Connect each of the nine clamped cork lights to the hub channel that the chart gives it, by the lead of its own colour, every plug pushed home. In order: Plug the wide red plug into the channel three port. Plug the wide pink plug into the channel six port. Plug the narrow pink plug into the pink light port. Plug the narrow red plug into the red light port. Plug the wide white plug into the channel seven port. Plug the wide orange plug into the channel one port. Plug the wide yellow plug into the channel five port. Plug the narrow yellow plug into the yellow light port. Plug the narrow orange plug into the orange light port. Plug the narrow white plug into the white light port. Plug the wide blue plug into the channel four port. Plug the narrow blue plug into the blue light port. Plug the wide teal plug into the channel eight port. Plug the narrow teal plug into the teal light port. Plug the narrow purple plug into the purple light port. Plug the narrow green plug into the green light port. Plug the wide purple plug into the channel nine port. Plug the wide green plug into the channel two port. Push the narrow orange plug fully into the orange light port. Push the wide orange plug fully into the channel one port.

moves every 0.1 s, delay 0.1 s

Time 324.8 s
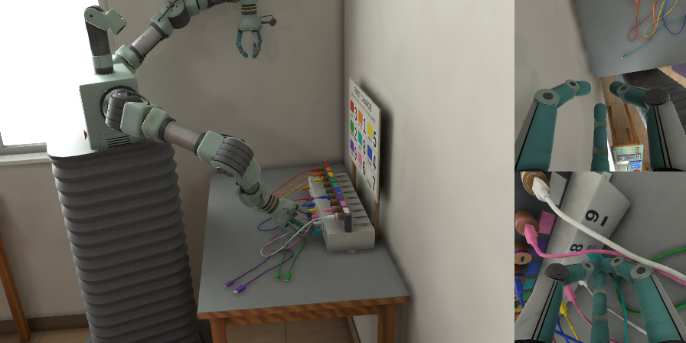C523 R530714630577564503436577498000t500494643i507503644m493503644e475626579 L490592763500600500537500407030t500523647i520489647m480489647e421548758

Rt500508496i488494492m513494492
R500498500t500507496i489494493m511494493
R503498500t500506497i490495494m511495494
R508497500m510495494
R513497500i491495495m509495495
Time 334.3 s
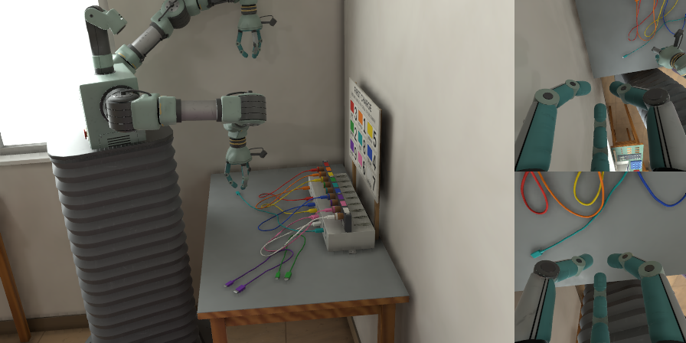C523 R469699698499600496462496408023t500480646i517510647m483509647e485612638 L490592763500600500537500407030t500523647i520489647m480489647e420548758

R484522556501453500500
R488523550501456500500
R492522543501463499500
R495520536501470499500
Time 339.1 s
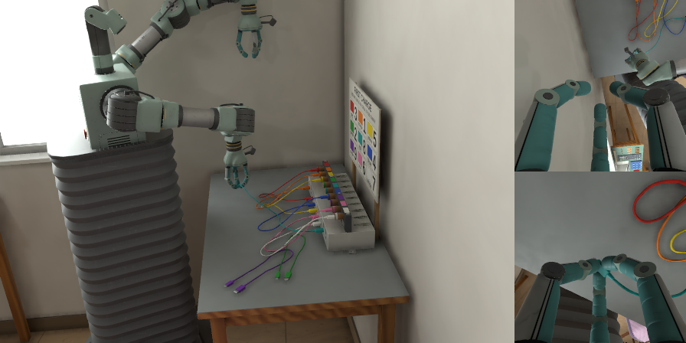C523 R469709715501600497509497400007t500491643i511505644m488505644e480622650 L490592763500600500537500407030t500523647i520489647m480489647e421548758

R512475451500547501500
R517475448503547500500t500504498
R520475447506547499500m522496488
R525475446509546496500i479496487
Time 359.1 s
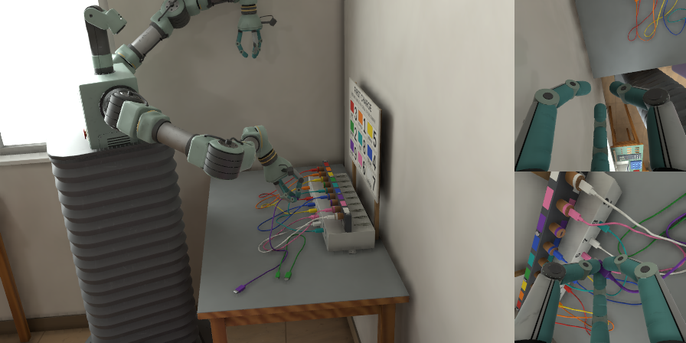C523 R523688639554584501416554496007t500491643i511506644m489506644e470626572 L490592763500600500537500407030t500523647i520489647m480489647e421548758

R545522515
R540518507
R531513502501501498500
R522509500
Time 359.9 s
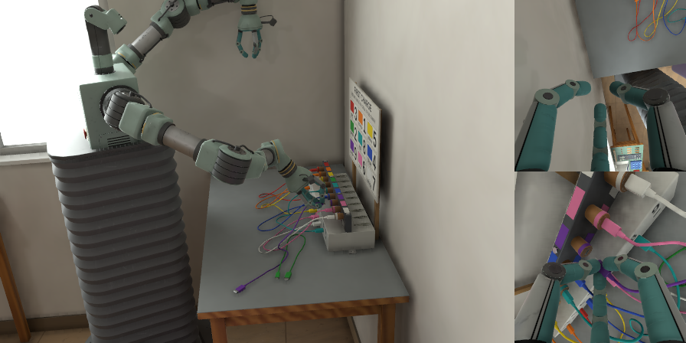C523 R540696642561579502421561497007t500491643i511506644m489506644e473632580 L490592763500600500537500407030t500523647i520489647m480489647e420548758

hold
hold
R503498500500500501500
R507497499500499502500
R509497499
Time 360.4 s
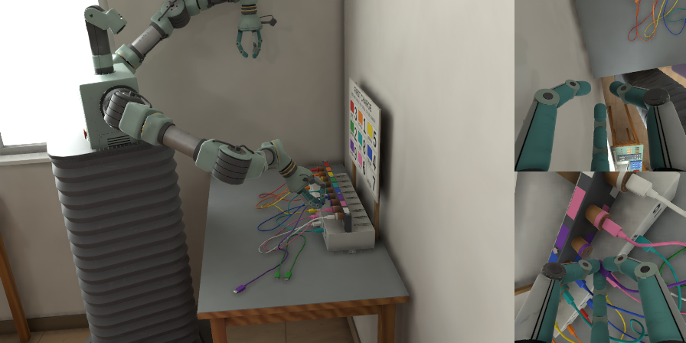C523 R541696642560580502420561497007t500491643i511506644m489506644e473631581 L490592763500600500537500407030t500523647i520489647m480489647e421548758

R507497500
R505498500
R504498501
R505498500
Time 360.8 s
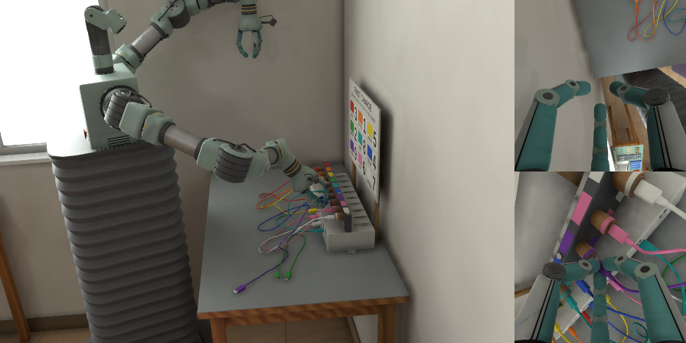C523 R543696642560580502420560496007t500491643i511506644m489506644e474631581 L490592763500600500537500407030t500523647i520489647m480489647e421548758

R504498501
R504498500
hold
R502498500
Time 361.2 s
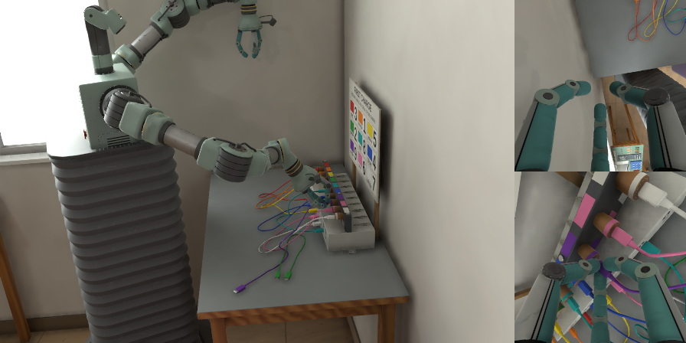C523 R544696642559580502420559496008t500491643i511507644m489507644e474631582 L490592763500600500537500407030t500523647i520489647m480489647e421548758

hold
hold
R501499500501501491500t500504498i471491479m530491479
R501499500501501482500i470490478m531490478
R501500500501500474500t500504497m531490477
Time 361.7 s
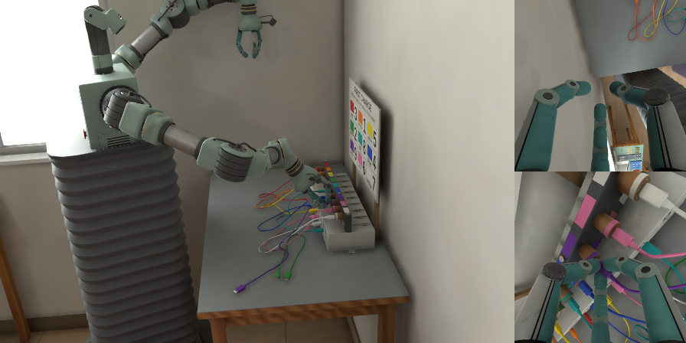C523 R544696642562578502422562497007t500492643i511507644m489507644e473632581 L490592763500600500537500407030t500523647i520489647m480489647e421548758

R502499500501500470500t500503498i472492481m528493481
R504499500502500469500t500501499
R506498500502500470500
R507497501502500478500t500499501i472492481
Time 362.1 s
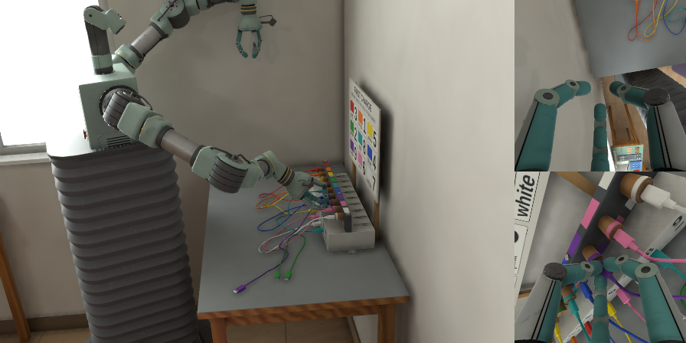C523 R545697642582557503443582497005t500495641i511507644m489507644e468641580 L490592763500600500537500407030t500523647i520489647m480489647e421548758

R506498501501500487500t500509494i477486483m523486483
R506497501m522487484
Rt500510494i476487484m524487484
R501496500t500508495
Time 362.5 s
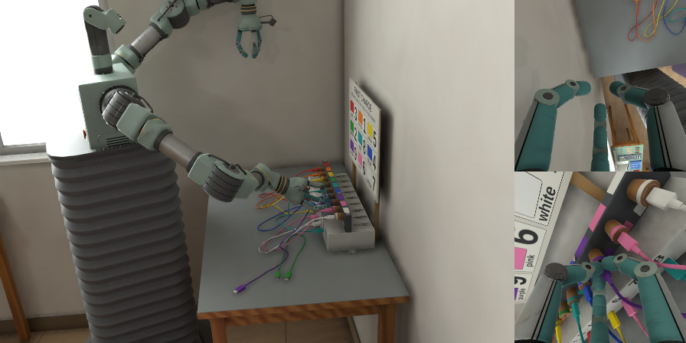C523 R546696642589545504455589498002t500497640i511504643m489504643e467644580 L490592763500600500537500407030t500523647i520489647m480489647e421548758

R497496500e502498500
R494496500
R493496500
R494496500i476489483
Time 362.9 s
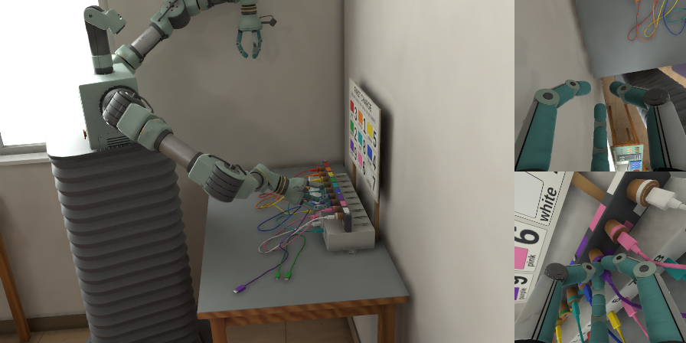C523 R545696642590544503456590498002t500497640i511503644m489503644e467644580 L490592763500600500537500407030t500523647i520489647m480489647e421549758

R496496500t500508495
Rt500502498i483493489m517494489
Rt500490504i497502498m503502498
Rt500482506i507508502m493508502
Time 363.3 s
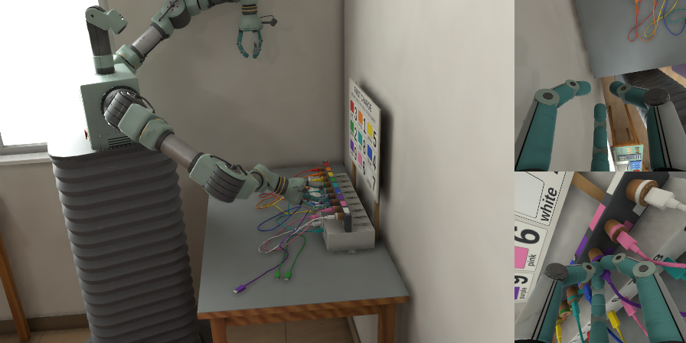C523 R545696642590544504456590498003t500495640i511503644m488503644e467644580 L490592763500600500537500407030t500523647i520489647m480489647e420548758

Rt500481506i509509502m491509502
Rt500488504i509508503m491508503
Rt500496501i505504501m495504501
Ri501501500m499501500
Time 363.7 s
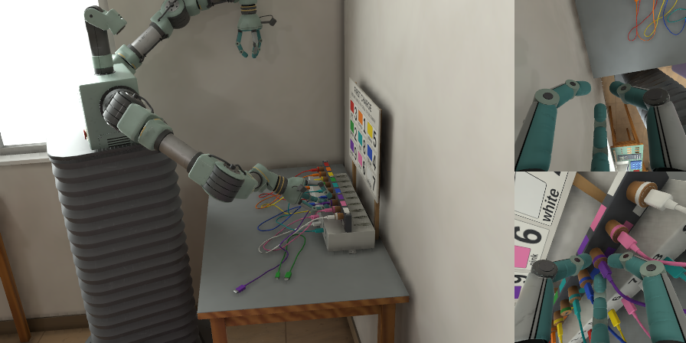C523 R544696642590544504456590498030t500477647i520511646m480511647e467644579 L490592763500600500537500407030t500523647i520489647m480489647e421548758

hold
hold
Ri500500501m500500501
hold
hold
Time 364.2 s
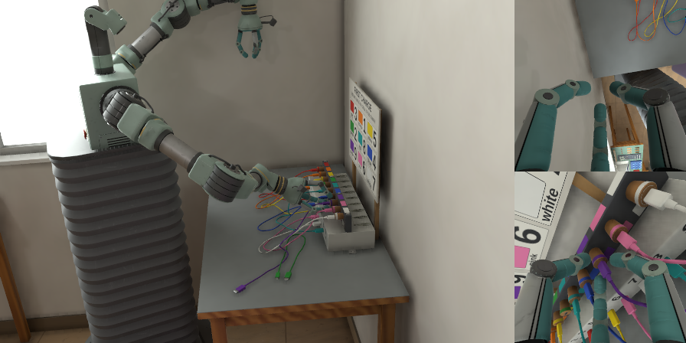C523 R544696642590544504456590498030t500477647i520512647m480512647e467644579 L490592763500600500537500407030t500523647i520489647m480489647e421548758

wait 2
R494498500500500506500
R490497500499500513500i500500499m500500499
R486496500499500519500
R485496500499500521500t500504500i496497500m505497500
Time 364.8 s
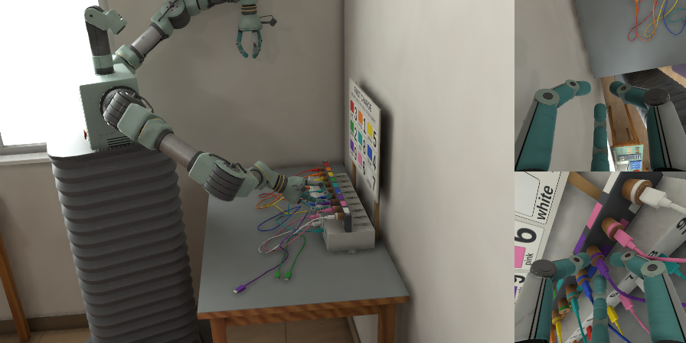C523 R542696642585553503447585498030t500477647i520512646m480511646e468641578 L490592763500600500537500407030t500523647i520489647m480489647e421548758

R487497500500500516500t500512500i490494500m510494500
R492498501t500512500m510494500
R496498501500500504500t500503499i496498498m504498498
Rt500507497i490494495m510494495
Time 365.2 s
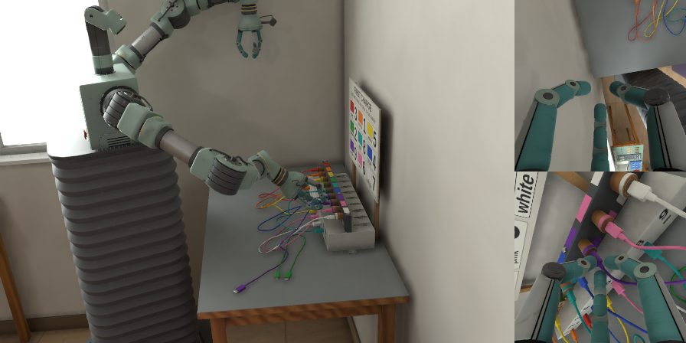C523 R539696642577564503436577498009t500488646i511506646m489506646e469638577 L490592763500600500537500407030t500523647i520489647m480489647e421548758

Rt500502499i497498499m503498499
Rt500508497i491495496m509495496
Rt500510495i486493492m514493492
Rt500512494i483491489m516491489
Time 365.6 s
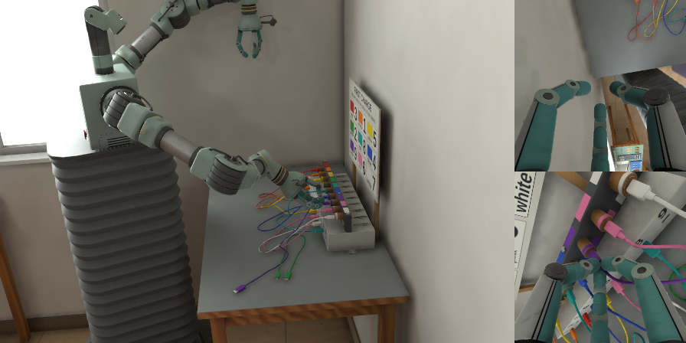C523 R539696642576564503436577498000t500493644i508504645m492504645e469638578 L490592763500600500537500407030t500523647i520489647m480489647e421548758

R503498500t500508496i486493491m514493491
R506499500t500503499i491496495m509496495
R508499500t500499501i496499499m504499499
R510499500i496498498
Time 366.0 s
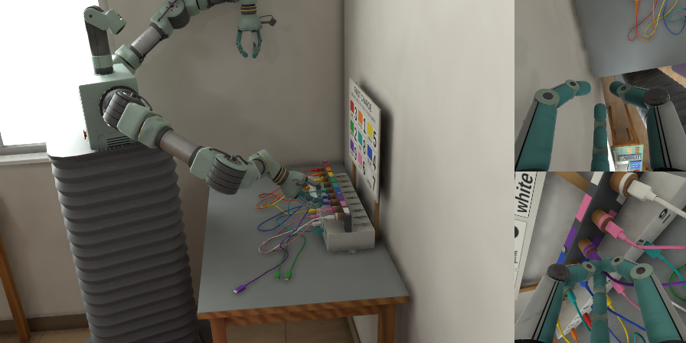C523 R540696642576564503436576498000t500495643i508505645m492504645e469637578 L490592763500600500537500407030t500523647i520489647m480489647e421548758

Rt500499501m505497498
Rt500501500i494496497m507496497
R503498500t500500501i494496497m505496497
R500498500
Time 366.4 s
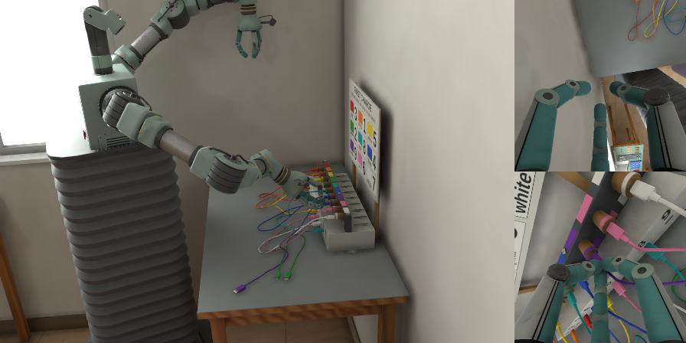C523 R541696642576565503435576498001t500495644i509506645m492506646e470637578 L490592763500600500537500407030t500523647i520489647m480489647e421549758

R499498500
R498498500t500500499
R498498500t500496500i498499499m501499499
Rt500488501i506504500m494504500
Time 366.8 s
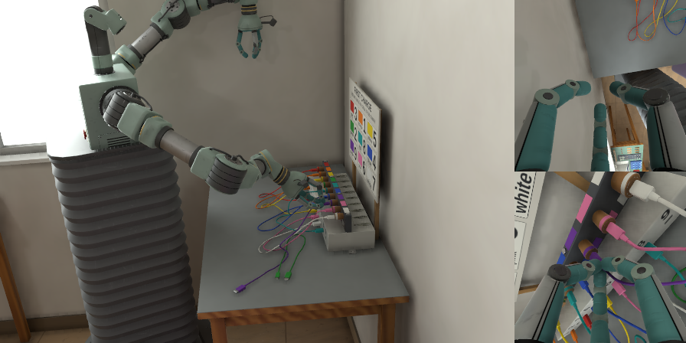C523 R540696642576565503435576498002t500493644i509504645m491504645e469637578 L490592763500600500537500407030t500523647i520489647m480489647e421549758

Rt500484502i511507501m488507501
Rt500486502i512508502m488508502
Ri509505501m491505501
Rm496502500
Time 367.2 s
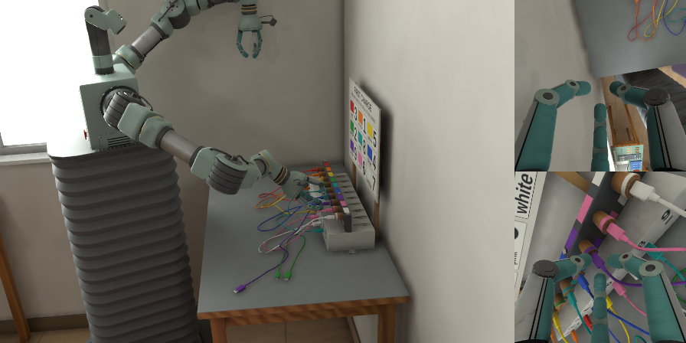C523 R540696642577564503436577498030t500477647i520511647m480511647e469638578 L490592763500600500537500407030t500523647i520489647m480489647e421548758

Ri501501500
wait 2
R492488500t500502500i499499500m501500500
R485477497500501501500t500506498i494496498m506497498
R476466489500509504500t500504500i498498500m502499501
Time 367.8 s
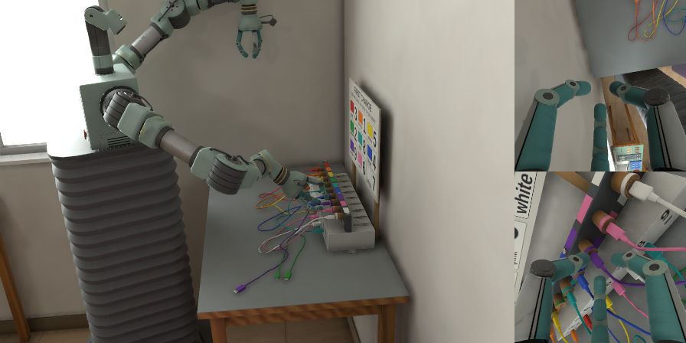C523 R539695642576564503436576498031t500477647i520512646m479512646e469637577 L490592763500600500537500407030t500523647i520489647m480489647e421548758

R471463479501518509500t500503499i497498499m502499499
R469466469502528514500t500507497i491495496m508495496
R470472461503536519500t500501500i499499500m502499500
R472479455505541521500t500505499i494497498m506496498e508479500
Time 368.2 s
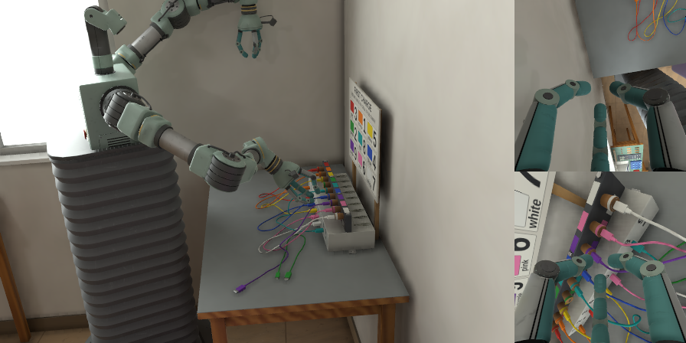C523 R531685635569572490430570513017t500484645i514508644m485508644e469632574 L490592763500600500537500407030t500523647i520489647m480489647e421548758

R473484451508544522500t500496502i504503503m497502503
R474489448511546521500m497502502
R474493445514547520500
R474498444516547519500i502501501
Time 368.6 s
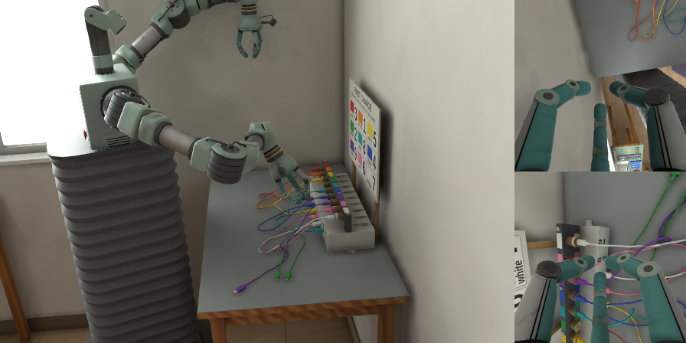C523 R522681619542586472431550552021t500481646i516510646m484509646e469625570 L490592763500600500537500407030t500523647i520489647m480489647e421548758

R475501443518547517500
R476505444520547514500
R476508444522547511500
R476514444523547508500
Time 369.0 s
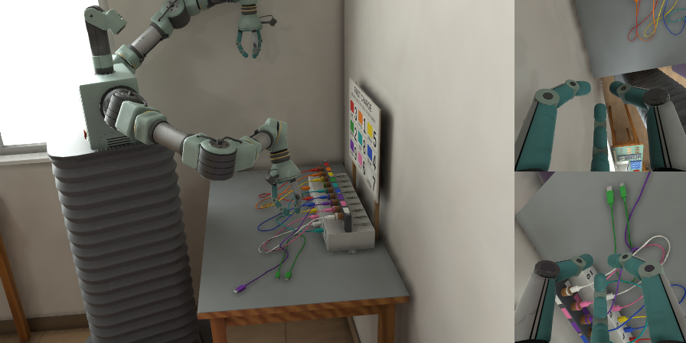C523 R514683601512597477460526588023t500481646i517510647m483510647e462619558 L490592763500600500537500407030t500523647i520489647m480489647e421548758

R477521445523546505500
R480535452520539502500
R484548462515530500500
R489556476509518499500
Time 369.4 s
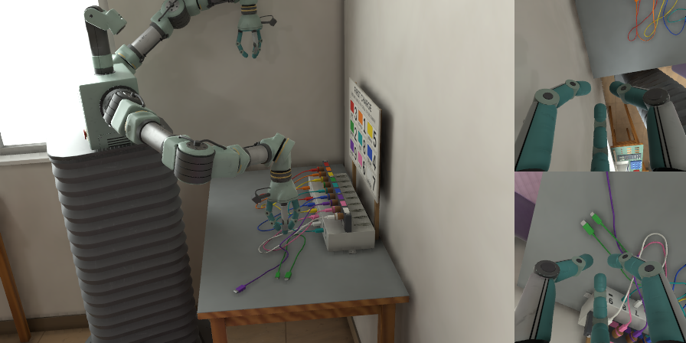C523 R506691586500600498505502600023t500481646i517510647m483510647e449615547 L490592763500600500537500407030t500523647i520489647m480489647e421548758

R494556489
R497547497
R498535501
R498521501
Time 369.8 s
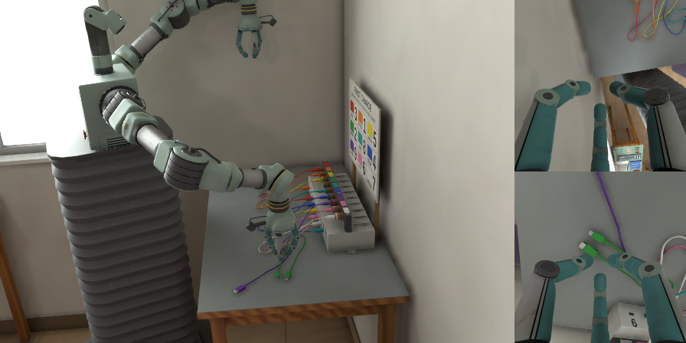C523 R505708581500600504517496599023t500481646i517510647m483510647e449620547 L490592763500600500537500407030t500523647i520489647m480489647e421549758

hold
hold
R498499500500500500500
hold
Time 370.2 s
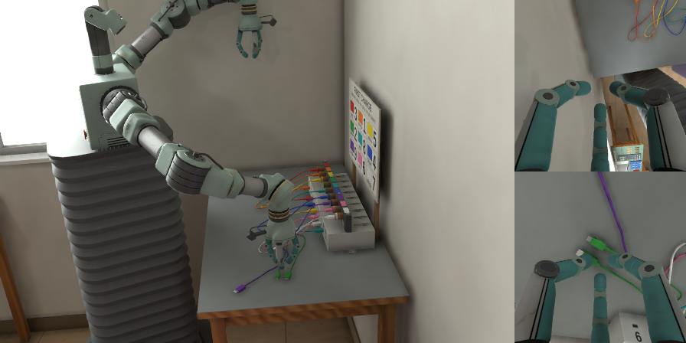C523 R505712581501600504517496599023t500481646i517510647m483510647e449622548 L490592763500600500537500407030t500523647i520489647m480489647e421548758

hold
R494504499500502500500i499499500m501500500
R489511497500504500500t500503499i495497498m505497498
R486515496500504500500t500499500i499499500m501500500
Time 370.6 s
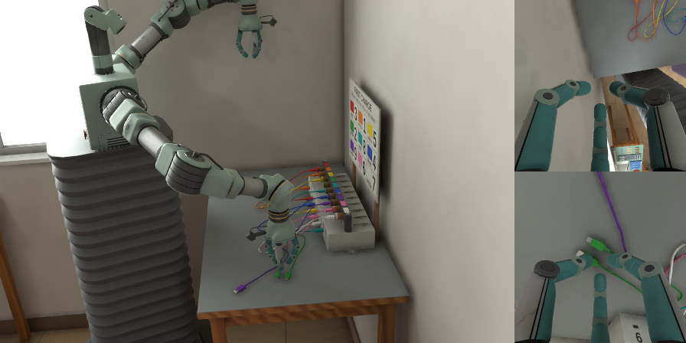C523 R503713581500600504518496598021t500481646i516509647m484510646e448622548 L490592763500600500537500407030t500523647i520489647m480489647e421548758

R488515496t500500501
R492514498t500499501i502501501m498501501
R496513499
R498512500
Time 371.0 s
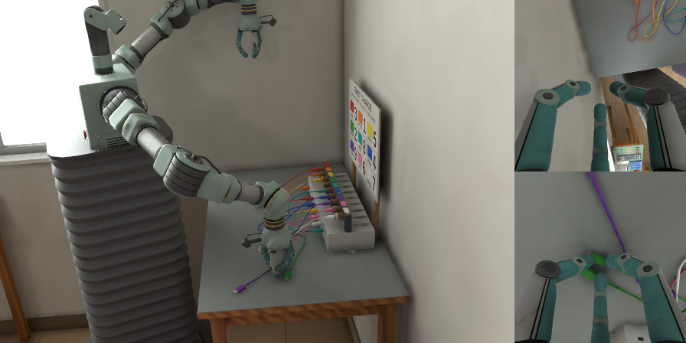C523 R501719580500600504521496598021t500481647i516509647m484509646e448623547 L490592763500600500537500407030t500523647i520489647m480489647e421548758

R499510501t500501500i499500500
R499507501t500504498i495497498m504497498
R499506502t500506498i492496497m507496497
Ri493496497
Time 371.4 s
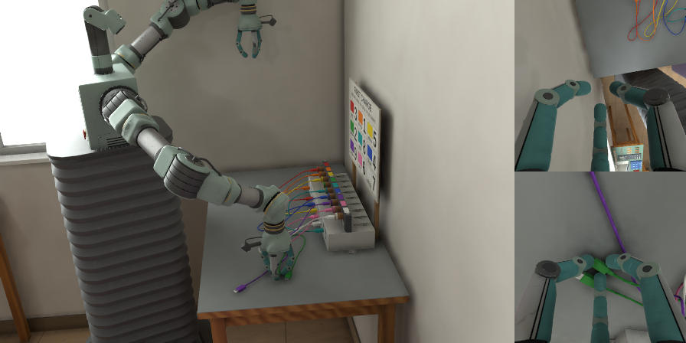C523 R501720579501600503521497598015t500484645i513507646m486508645e448625548 L490592763500600500537500407030t500523647i520489647m480489647e421548758

R499503503
R499498503i495498498m505498498
R498493502t500502500i494498497m506497497
R498488502t500503499i493497496m507497496
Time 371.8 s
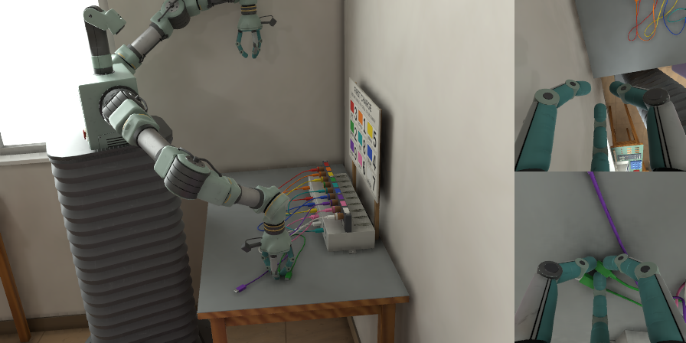C523 R501721580500600503521497598012t500486645i512506645m487507645e448625548 L490592763500600500537500407030t500523647i520489647m480489647e421549758

R498483501t500505498i491497496m508496496
R499481500i491497495m509496495
R499482501t500506497i490496495m510496495
R499487501i489496494m512496494
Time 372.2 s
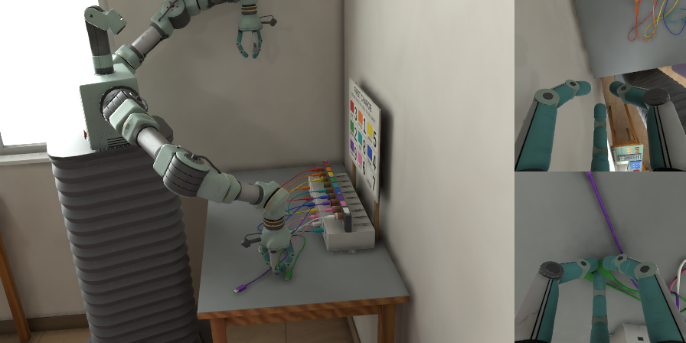C523 R501716580501600504521496598009t500489643i511505645m487505644e447622547 L490592763500600500537500407030t500523647i520489647m480489647e421548758

Ri487496493m513496493
Rt500503499i486496493m514496493
Ri484496492m515495492
Rt500504498i483495491m516495491
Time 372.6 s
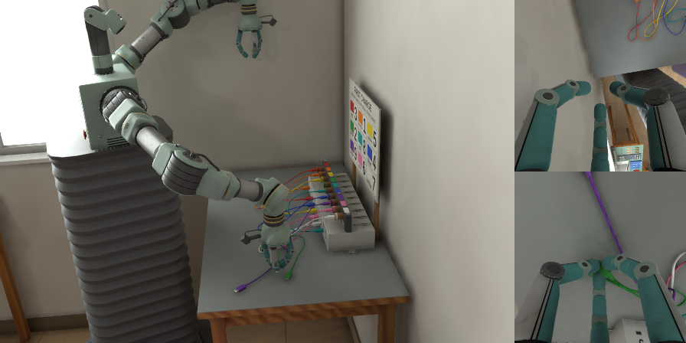C523 R501714580501600504521496598007t500491643i511505644m488505644e447621546 L490592763500600500537500407030t500523647i520489647m480489647e421548758

Rt500505497i482495490m518495490
Ri481495489m519495489
Rm520495489
R494498501498500500500i480495488
R486499502494500501500
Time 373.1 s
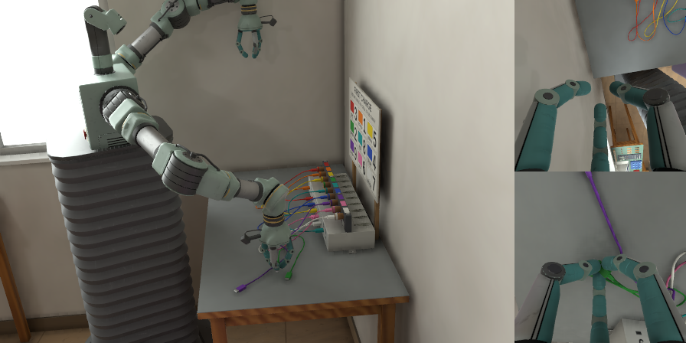C523 R501714580501600504521496598006t500492642i511505644m488505644e447621546 L490592763500600500537500407030t500523647i520489647m480489647e421548758

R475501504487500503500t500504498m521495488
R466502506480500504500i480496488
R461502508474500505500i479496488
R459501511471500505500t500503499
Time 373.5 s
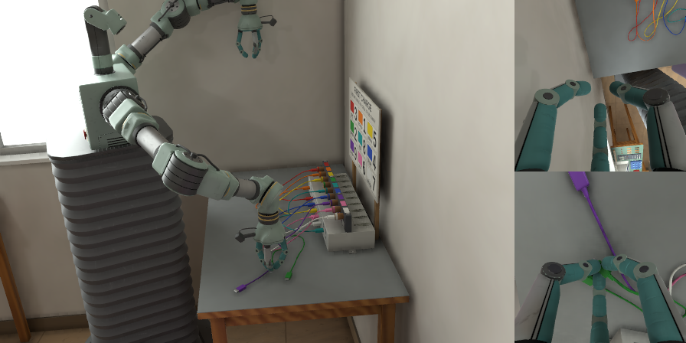C523 R493715581497599490520511597006t500492642i511505644m488505644e448623547 L490592763500600500537500407030t500523647i520489647m480489647e421548758

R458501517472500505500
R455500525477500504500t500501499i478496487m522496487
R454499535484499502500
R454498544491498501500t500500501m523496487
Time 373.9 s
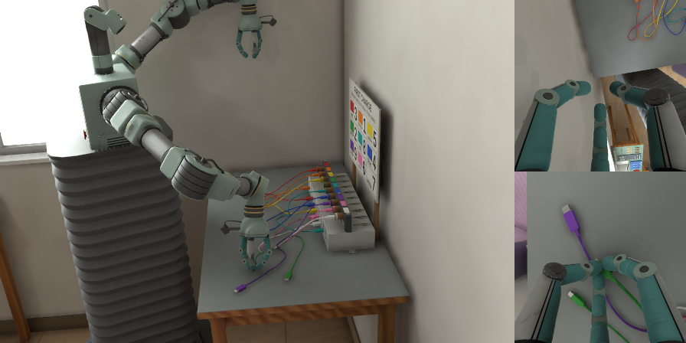C523 R480716586491592463519538590005t500493641i511505644m488505644e454630554 L490592763500600500537500407030t500523647i520489647m480489647e421548758

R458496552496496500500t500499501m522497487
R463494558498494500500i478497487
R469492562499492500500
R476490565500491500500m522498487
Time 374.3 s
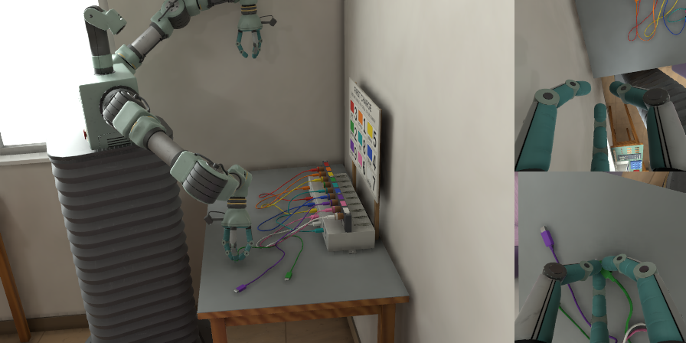C523 R467715602493590457515543589005t500493642i511505644m488505644e460637565 L490592763500600500537500407030t500523647i520489647m480489647e421548758

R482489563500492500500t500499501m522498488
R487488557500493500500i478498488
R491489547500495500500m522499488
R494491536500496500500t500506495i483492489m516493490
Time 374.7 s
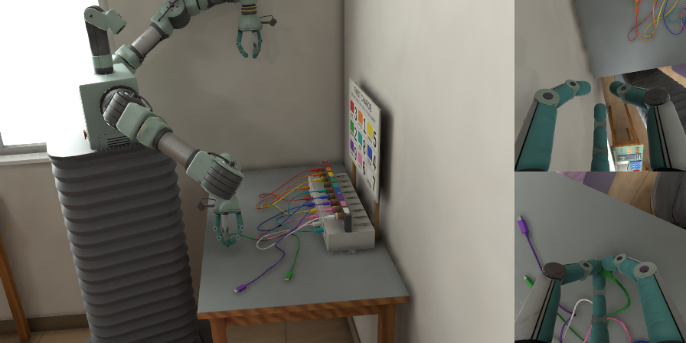C523 R462712621497590457507543590006t500492643i511505644m488505644e469640581 L490592763500600500537500407030t500523647i520489647m480489647e421548758

R496494524
R497496513t500505496
Rt500502499m518495490
Ri483495490
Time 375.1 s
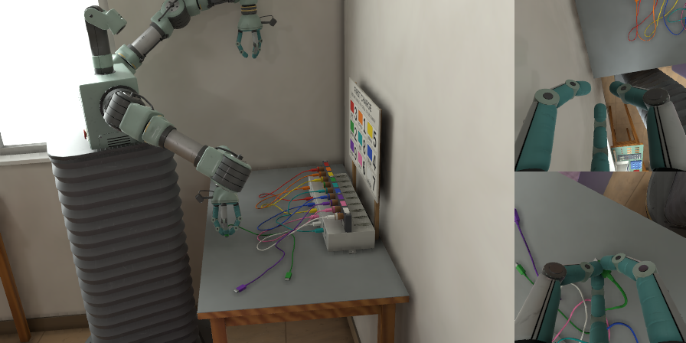C523 R461710628498590457504543590003t500495640i511502644m488502643e472640587 L490592763500600500537500407030t500523647i520489647m480489647e421548758

Rt500501500
Ri482496490m518496490
hold
R499497504
